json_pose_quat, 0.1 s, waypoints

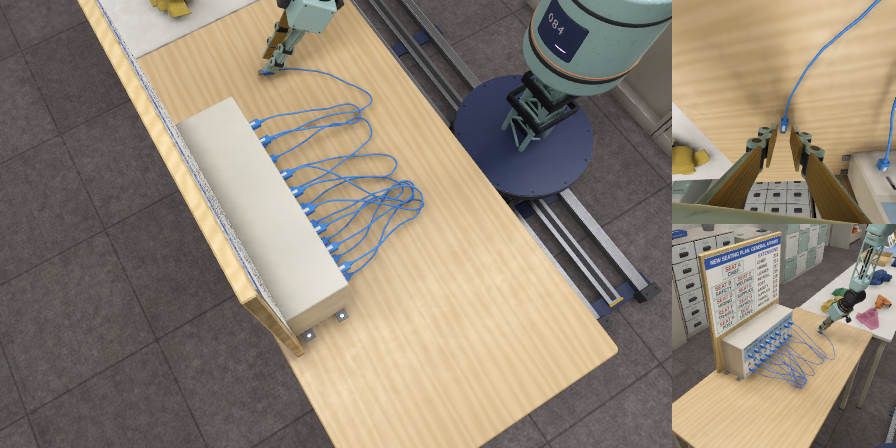R 759 -313 55, 47 -17 -86, 35 94 0, 26. Camera 1017 463 1093, -15 -30 -94, -86 51 -2
{"arm": {"position": [0.759, -0.313, 0.055], "rotation": [0.256, 0.175, 0.950, -0.045], "gripper": 0.026}}

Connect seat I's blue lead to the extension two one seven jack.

{"arm": {"position": [0.761, -0.314, 0.039], "rotation": [0.253, 0.172, 0.951, -0.046]}}
